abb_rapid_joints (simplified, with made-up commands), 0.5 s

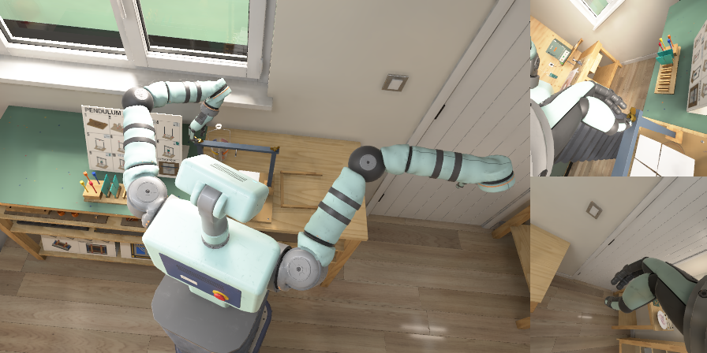R joints 121 29 102 76 -52 -106 -39, 448 -549 615, 1 0 -100, 99 -12 1, 22, tips 12 22 104, 20 56 105, 5 57 105. L joints 94 60 -101 85 -110 134 -29, 418 302 363, 0 0 -100, 95 -30 0, 17, tips 13 -24 104, 20 -54 105, 5 -54 105. Torso joints 411. Base. Camera -322 -206 1486, 52 16 -84, 40 -91 7
T_ROB_R: MoveAbsJ [121.5,29.3,102.0,75.8,-52.3,-106.2,-39.3], v10, fine, tool0;
T_ROB_R: g_MoveTo 22.1;
T_ROB_R: Set_thumb [12.4,21.9,104.1];
T_ROB_R: Set_index [20.2,56.1,105.0];
T_ROB_R: Set_middle [5.5,57.1,105.0];
T_ROB_L: MoveAbsJ [94.1,60.3,-101.2,84.9,-109.6,133.6,-29.4], v10, fine, tool0;
T_ROB_L: g_MoveTo 17.4;
T_ROB_L: Set_thumb [13.1,-24.5,104.2];
T_ROB_L: Set_index [19.8,-54.5,105.4];
T_ROB_L: Set_middle [5.2,-54.5,105.0];
Set_torso [411.2];
Set_base [0.0,0.0,0.0];

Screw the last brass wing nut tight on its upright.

T_ROB_R: MoveAbsJ [121.5,29.3,102.0,75.8,-52.3,-106.2,-39.2], v10, fine, tool0;
T_ROB_R: g_MoveTo 22.3;
T_ROB_R: Set_thumb [12.8,22.0,104.0];
T_ROB_R: Set_index [20.1,56.1,104.9];
T_ROB_R: Set_middle [5.6,56.8,105.0];
T_ROB_L: MoveAbsJ [90.9,59.8,-99.7,83.7,-108.7,131.3,-25.8], v40, fine, tool0;
T_ROB_L: g_MoveTo 17.5;
T_ROB_L: Set_thumb [13.2,-24.4,104.2];
T_ROB_L: Set_middle [5.2,-54.1,105.0];
Set_base [0.1,0.1,0.0];
